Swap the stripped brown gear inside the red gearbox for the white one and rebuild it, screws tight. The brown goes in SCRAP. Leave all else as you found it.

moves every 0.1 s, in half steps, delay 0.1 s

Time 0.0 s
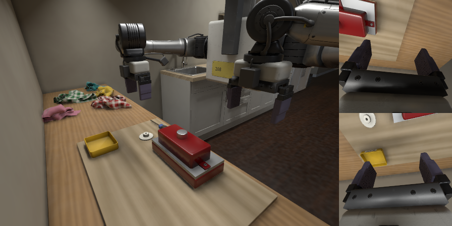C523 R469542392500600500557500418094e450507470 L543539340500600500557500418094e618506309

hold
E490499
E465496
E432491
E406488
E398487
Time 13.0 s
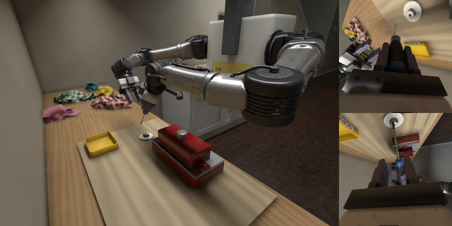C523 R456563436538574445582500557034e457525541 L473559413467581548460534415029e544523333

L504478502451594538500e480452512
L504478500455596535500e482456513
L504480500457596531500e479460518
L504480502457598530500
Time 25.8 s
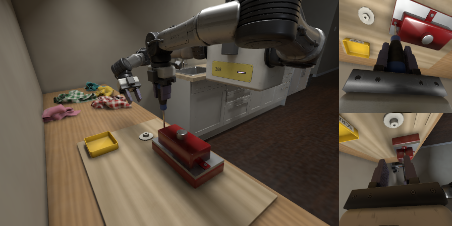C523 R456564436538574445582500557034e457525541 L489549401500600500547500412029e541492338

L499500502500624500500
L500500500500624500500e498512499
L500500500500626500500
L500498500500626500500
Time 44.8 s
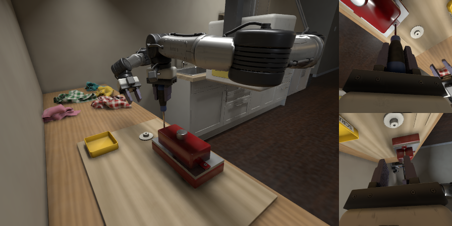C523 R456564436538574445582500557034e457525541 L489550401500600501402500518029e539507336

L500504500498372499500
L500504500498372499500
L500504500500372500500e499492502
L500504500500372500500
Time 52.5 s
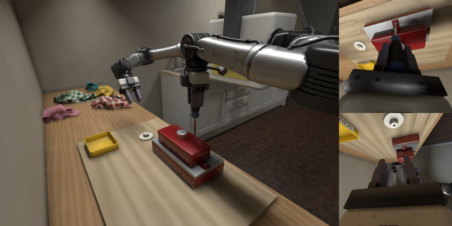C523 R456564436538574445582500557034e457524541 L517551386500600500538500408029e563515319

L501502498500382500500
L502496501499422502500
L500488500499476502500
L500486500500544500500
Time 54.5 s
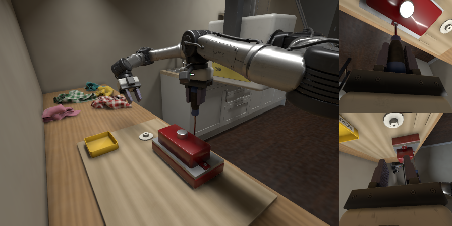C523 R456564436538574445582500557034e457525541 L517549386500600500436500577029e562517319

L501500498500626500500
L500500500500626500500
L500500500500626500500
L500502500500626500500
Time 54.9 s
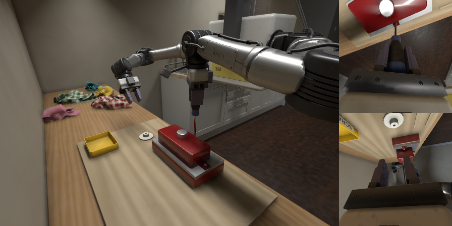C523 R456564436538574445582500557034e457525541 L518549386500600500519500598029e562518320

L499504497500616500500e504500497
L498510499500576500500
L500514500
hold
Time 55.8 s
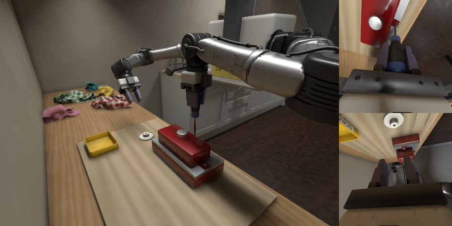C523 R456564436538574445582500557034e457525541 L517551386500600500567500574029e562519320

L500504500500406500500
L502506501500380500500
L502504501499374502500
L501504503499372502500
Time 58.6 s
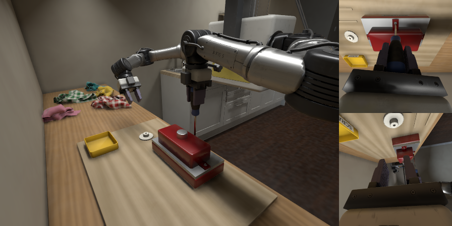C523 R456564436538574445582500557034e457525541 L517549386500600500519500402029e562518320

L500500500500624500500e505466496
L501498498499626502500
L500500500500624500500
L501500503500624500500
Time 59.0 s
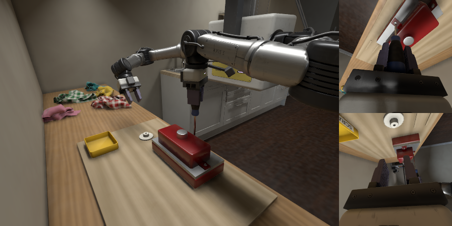C523 R456564436538574445582500557034e457525541 L517549386500600500437500423029e562514319

L501500503500624500500
L500500500500624500500
L501500498500626500500e499502502
L501500498500626500500
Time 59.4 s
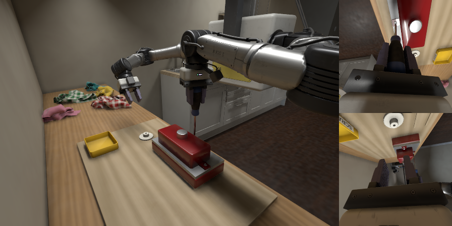C523 R456564436538574445582500557034e457525541 L517549386500600500400500500029e562516319

L503498499499624502500
L502498501499624502500
L500500500500626500500
L500500500500626500500e499502502
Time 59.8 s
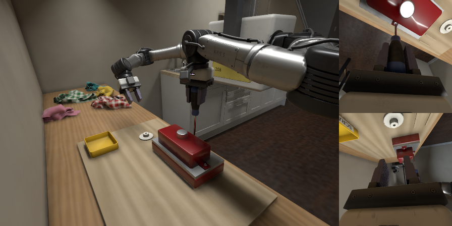C523 R456564436538574445582500557034e457525541 L518549386500600500436500577029e562517319

L501500498500624500500
L501500498500624500500
L499500497500624500500
L498502499500626500500e499500502
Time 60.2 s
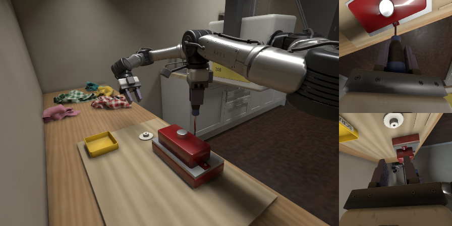C523 R456564436538574445582500557034e457525541 L518549386500600500519500598029e562518319

L500506500500616500500
L500510500500576500500
L500514500500532500500
L500510500
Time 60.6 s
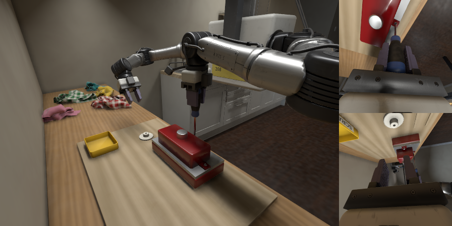C523 R456564436538574445582500557034e457525541 L518550386500600500568500573029e563519319

hold
hold
L500504500500450500500
L502504501500402500500
L502504501500376500500
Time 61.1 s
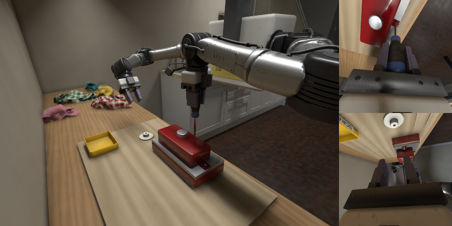C523 R456564436538574445582500557034e457525541 L517550386500600500552500586029e563519319

L501504503500374500500
L499504502500372500500
L499504502500372500500
L499504502500372500500
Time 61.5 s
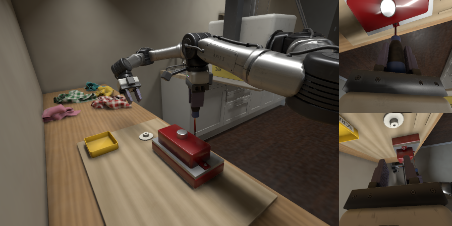C523 R456564436538574445582500557034e457525541 L518550386500600500468500595029e562519320

L499504502500372500500e501496498
L499504502500374500500
L499504502500374500500
L499504502499372502500
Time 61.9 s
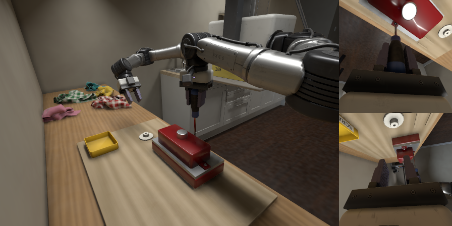C523 R456564436538574445582500557034e457525541 L517550386500600500406500535029e562518320

L500504500499372502500
L498504499500372500500
L498504499500372500500
L498504499500372500500
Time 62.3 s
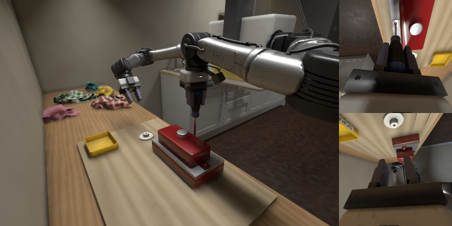C523 R456564436538574445582500557034e457525541 L517550386501600500414501449029e562518320

L500506500499374502500
L500504500499372502500e504498497
L500504500500372500500
L498504499500372500500
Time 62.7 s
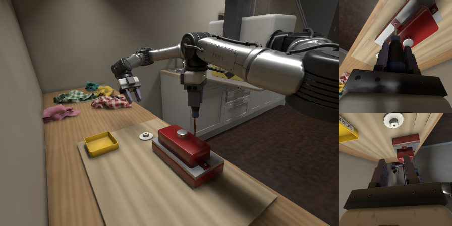C523 R456563436538574445582500557034e457524541 L517550386500600500484500401029e562518320

L501504498500374500500
L501504498499374502500e505496496
L501504498500382500500
L500496500500422500500
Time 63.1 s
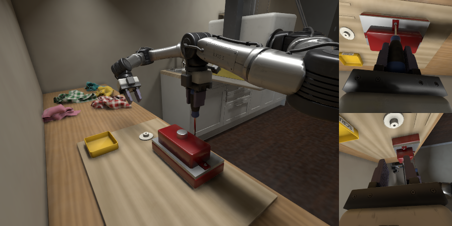C523 R456564436538574445582500557034e457525541 L517550386500600500566500425029e563517319

L500488500500474500500
L499486502499542502500
L500492500500594500500
L499498502500620500500
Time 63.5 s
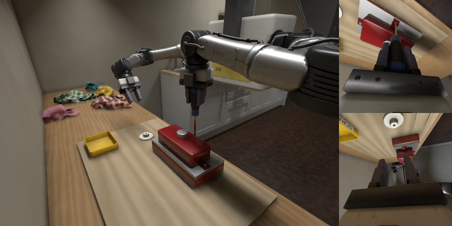C523 R456564436538574445582500557034e457525541 L517548386500600500567500426029e562516319

L499500502500624500500
L500500500500624500500
L500500500500624500500
L500500500500624500500e501498498
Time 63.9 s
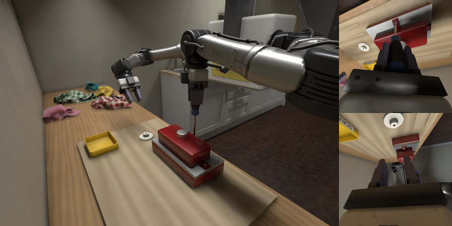C523 R456564436538574445582500557034e457525541 L517548386500600500486500401029e562518320

L499498502499624502500
L502498501499626502500e500480500
L502500501500626500500e505470496
L501500498498624499500
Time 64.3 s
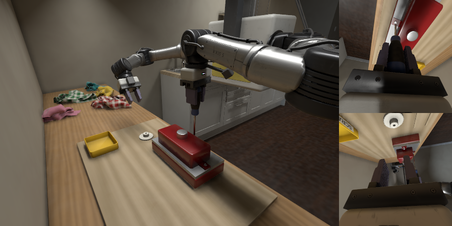C523 R456564436538574445582500557034e457525541 L517549387500600500415500448029e562514319

L501498498500624500500
L502500501500626500500
L502500501500626500500
L500500500500624500500
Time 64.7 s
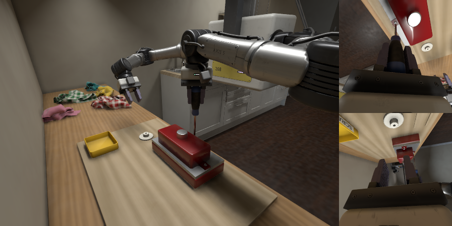C523 R456564436538574445582500557034e457525541 L518548386500600500405500532029e562515319

L500500500500624500500
L501500498500624500500
L501500498499626502500e504498497
L501500498500626500500
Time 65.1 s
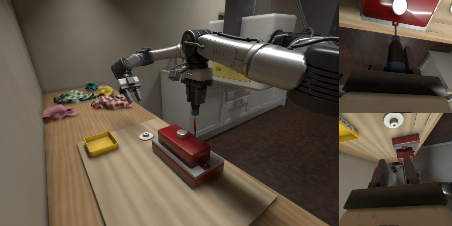C523 R456564436538574445582500557034e457525541 L518549386500600500465500594029e562516319

L498498499500624500500
L498502499500624500500
L500504500500616500500
L500512500500576500500
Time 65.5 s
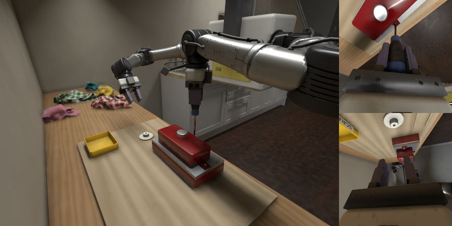C523 R456564436538574445582500557034e457525541 L517549386500600500549500587029e563517319

L500514500500532500500
L500512500
hold
hold
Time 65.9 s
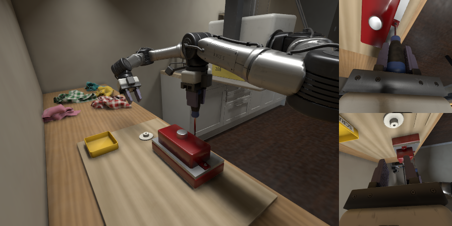C523 R456564436538574445582500557034e457525541 L517550386500600500569500573029e563518319

L500504500500450500500
L500504500500402500500
L500504500500376500500
L499504502500374500500
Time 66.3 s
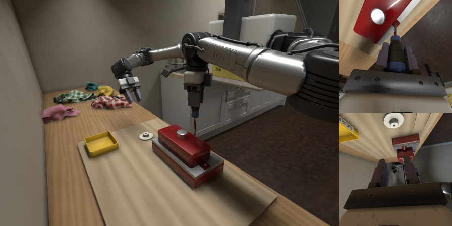C523 R456564436538574445582500557034e457525541 L517550386500600500522500598029e563518319

L499504502500372500500e501496498
L499504502500372500500
L499504502499372502500
L499504502499372502500
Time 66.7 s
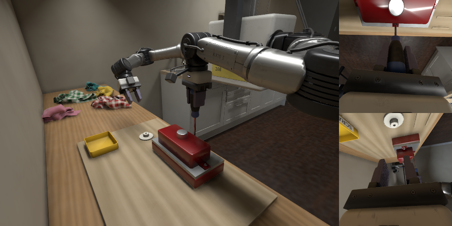C523 R456564436538574445582500557034e457525541 L517550386500600500438500579029e562517319

L499504502499374502500
L499504502502372501500
L497504501502372501500
L497504501500372500500e501496498
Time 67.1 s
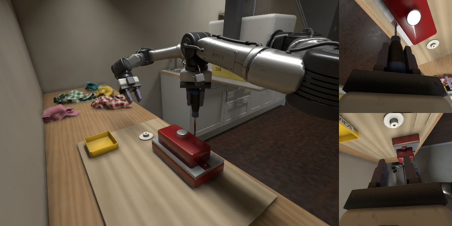C523 R456564436538574445582500557034e457525541 L517550386500600500400500502029e562518320

L497504501499374502500
L499504502499372502500
L500504500499372502500
L498504499501372503500
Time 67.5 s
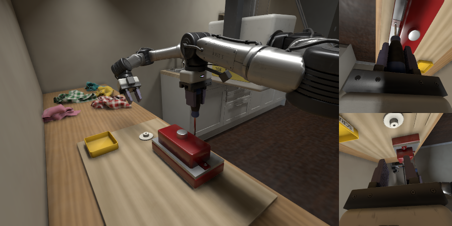C523 R456564436538574445582500557034e457525541 L517550386501600500435500424029e562517320

L498504499501374503500
L498504499499374502500
L498504499500372500500e504494497
L498504499499372502500
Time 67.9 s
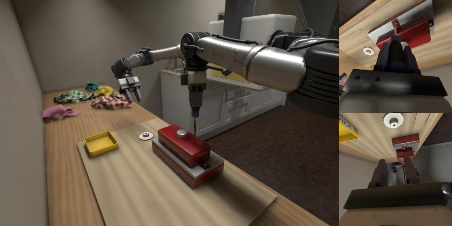C523 R456564436538574445582500557034e457525541 L517550386501600500517500401029e562516319

L500504500499372502500
L500504500499380502500
L500496500499422502500
L500488500499476502500
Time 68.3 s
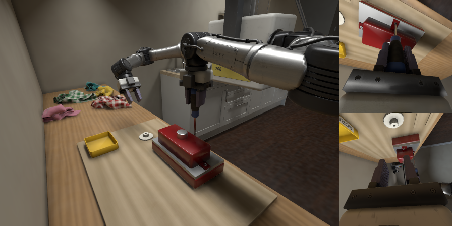C523 R456564436538574445582500557034e457525541 L517550386500600500580500440029e562515319

L498486499500542500500
L498492499500592500500
L500498500500618500500
L501500503500624500500
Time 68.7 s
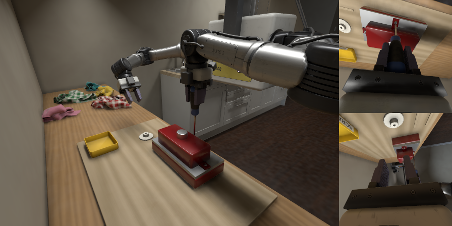C523 R456564436538574445582500557034e457525541 L517548386500600500541500409029e562515319

L499500502500626500500
L500500500500626500500
L500500500500624500500
L502500501500624500500e500498500
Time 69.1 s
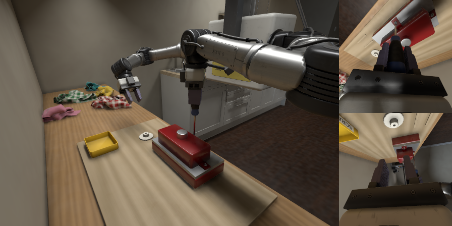C523 R456564436538574445582500557034e457525541 L517548386500600500455500411029e562517320

L500500500500624500500
L500498500500624500500
L500498500500624500500
L502500501500626500500
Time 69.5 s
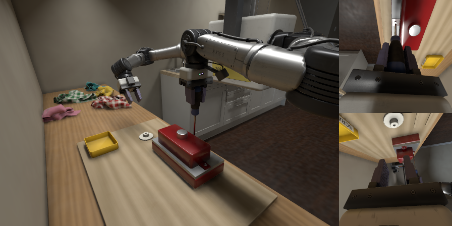C523 R456564436538574445582500557034e457525541 L517548386500600501403500478029e562517320

L502500501499626502500
L502500501499624502500e505474496
L500500500500624500500
L499498497500624500500
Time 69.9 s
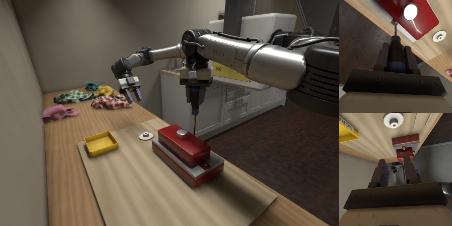C523 R456563436538574445582500557034e457524541 L517548387500600500421500561029e562514319

L501500498500626500500e504500497
L501500498499626502500
L501500498499624502500
L500500500500624500500
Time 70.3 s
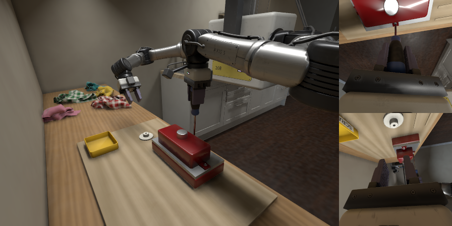C523 R456564436538574445582500557034e457524541 L517548386499600500497500600029e563515319

L500502500500626500500
L498506499500618500500
L498510499500576500500
L500514500500530500500
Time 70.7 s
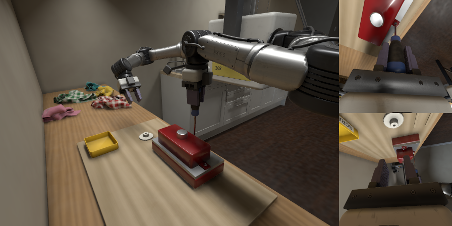C523 R456564436538574445582500557034e457524541 L517549386500600500566500575029e563516319

hold
L500506500
L500504500500500500500
hold
L500504500500492500500
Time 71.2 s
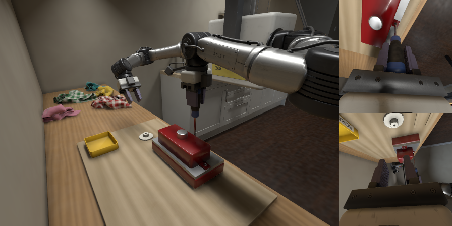C523 R456564436538574445582500557034e457524541 L517550386500600500569500573029e563517319

L500504500500450500500
L499504502500404500500
L501504503500378500500
L501504503499374502500
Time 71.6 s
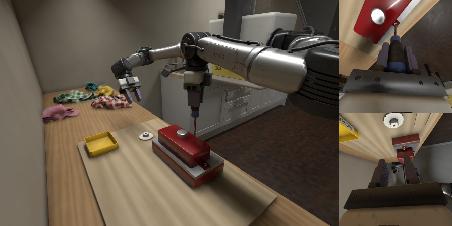C523 R456564436538574445582500557034e457524541 L517550386500600500521500598029e563517319

L499504502499374502500
L499504502500372500500
L499504502502372501500
L499504502501372503500e504500497
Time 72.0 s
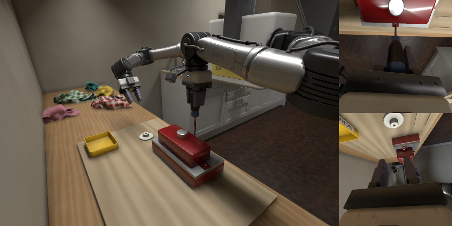C523 R456564436538574445582500557034e457524541 L517550386500600500438500579029e562517320

L499504502499372502500
L497504501500374500500
L497504501502374501500
L497504501501372503500
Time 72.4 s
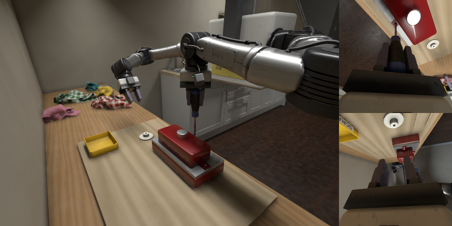C523 R456564436538574445582500557034e457524541 L517550386501600500400501503029e562517320

L499504502501372503500e504498497
L497504501499372502500
L498504499499372502500
L498504499501372503500
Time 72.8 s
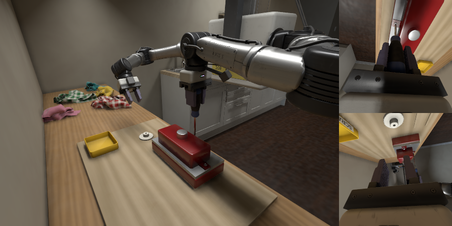C523 R456564436538574445582500557034e457524541 L517550386501600500435500424029e562516320

L498504499501374503500
L498504499499374502500e500498500
L498504499499372502500
L498504499499372502500
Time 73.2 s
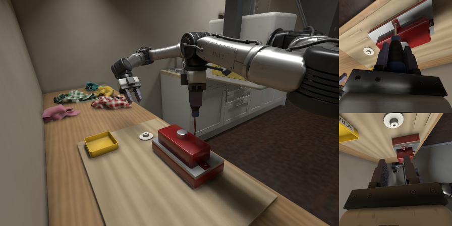C523 R456564436538574445582500557034e457524541 L517550386501600500516500401029e562516319

L498504499499372502500
L498504499499380502500
L500496500499422502500
L500488500501474503500
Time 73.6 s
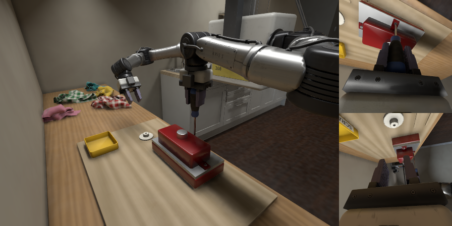C523 R456564436538574445582500557034e457524541 L517550386501600500580499440029e562516319

L500486500501542503500
L500492500500592500500e501492498
L500498500498618499500
L499500502500624500500
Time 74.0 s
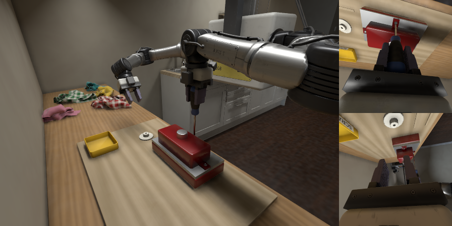C523 R456563436538574445582500557034e457524541 L517548386500600500541500409029e562515319

L499500502500626500500
L500500500500624500500
L500500500500624500500
L500500500500624500500
